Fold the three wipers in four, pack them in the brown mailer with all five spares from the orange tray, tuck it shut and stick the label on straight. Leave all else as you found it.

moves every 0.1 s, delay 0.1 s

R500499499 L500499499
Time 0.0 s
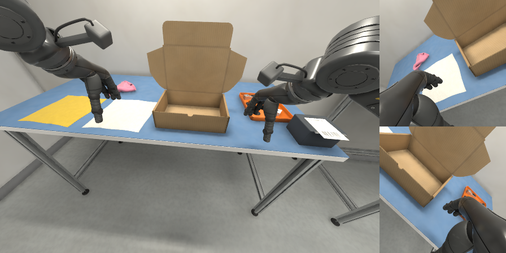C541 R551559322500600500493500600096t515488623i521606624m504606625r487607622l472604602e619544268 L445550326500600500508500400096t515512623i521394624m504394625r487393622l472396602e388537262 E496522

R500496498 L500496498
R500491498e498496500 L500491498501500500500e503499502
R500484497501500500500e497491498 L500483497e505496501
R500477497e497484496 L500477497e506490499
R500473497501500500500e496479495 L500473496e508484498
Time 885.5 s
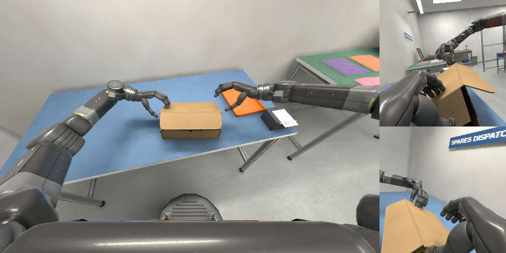C554 R535596352432573493440451563062t515509624i521586625m504586625r488586622l473588609e620541283 L467613354560569460420551468056t515489624i521418625m504417625r488417621l472415610e402585294 E500552

R477490490502515492500 L500500498500501501500
R476492490502515492500 L500500498500501501500
R476494490501514492500 Lm500504499
R477496490501514492500 Li501500500
R477499489502514492500
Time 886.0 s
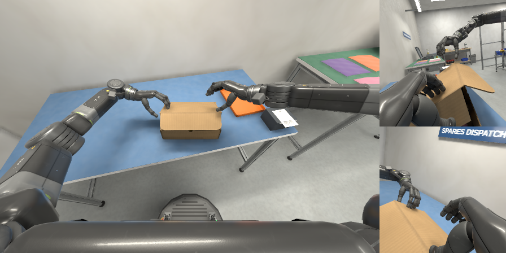C554 R525592348443581511452456576062t515509624i521586625m504586625r488586622l473588609e622536280 L467613354558571460419550470056t515489624i521418625m504417625r488417621l472415610e403585294 E500552

R478502489502513492500 Li500499500
R477505488502512493500 L499500498501500501500m500504500
R477507489501512493500
R477508489501512494500e474501527
R477508489502511494500e468500529
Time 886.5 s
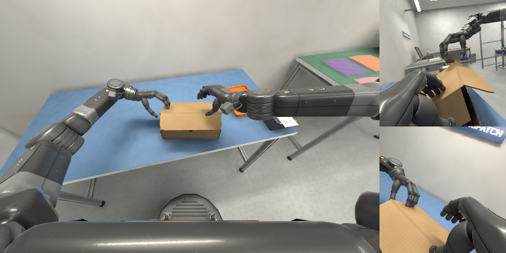C554 R514594343457587524464460584062t515509624i521586625m504586625r488586622l473588609e615538289 L466613354558571461419550470057t515489624i521417625m504417625r488417621l472415610e402584294 E500552

R478509489502510494500e467500528 L500499499
R480509489501509495500e465503526 Lm499505499
R482511490501508496500e467504523
R486506492501506497500 L500499499500500500500
R493505495
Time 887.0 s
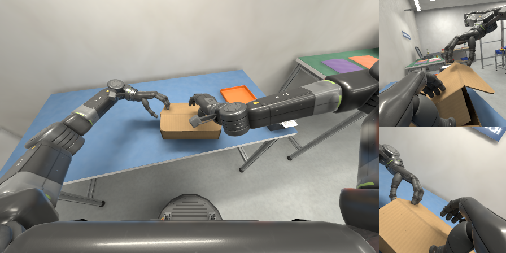C554 R504599339470590532475460588062t515509624i521586625m504586625r488586622l473588609e600539302 L466613354558571461418550470055t515489624i521417625m504420625r488417621l472415610e403585294 E500552

R498500498500502499500 Lm500501500
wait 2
Lm501500501
hold
R501499500 Lm501499501
R502499501 L502499498
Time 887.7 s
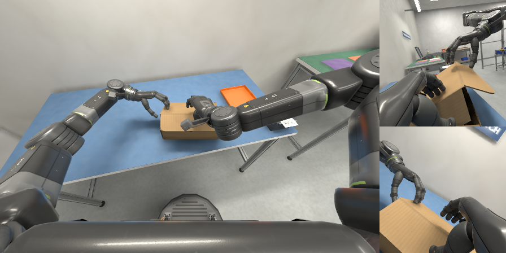C554 R502600338473590533478461589062t515509624i521586625m504586625r488586622l473588609e595539304 L466613354558571461419550470055t515489624i521417625m504419625r488417621l472415610e403585294 E500552

Lm500499500
hold
Lm500499500
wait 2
R501502498
R502506497500499500500 Lm499500500
